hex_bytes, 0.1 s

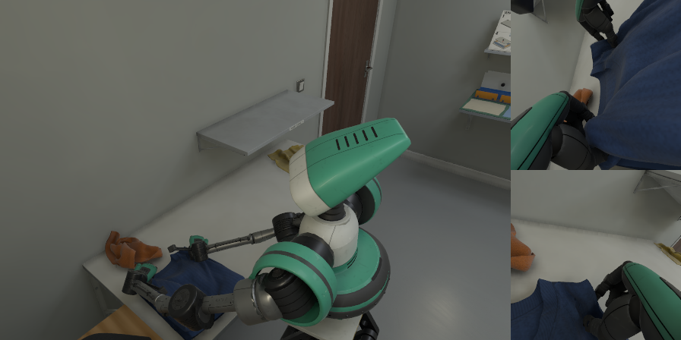R -289 1103 1111, -25 94 23, -5 -25 97, 11, tips 14 28 124, 16 64 125, 7 44 70, -10 41 61, -22 40 56. L -433 1103 951, -26 94 22, -23 16 -96, 12, tips 16 -28 124, 16 -68 125, 6 -43 69, -10 -40 62, -21 -39 56. Base. Camera 1170, -1 53 85, 100 2 0

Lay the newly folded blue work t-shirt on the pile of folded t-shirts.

80280D7FE800800800A298047E07FC8008008008008008008008008008008008007FA8057FC800800800AA78008008008008008008008008008017FB80D800800800800800800
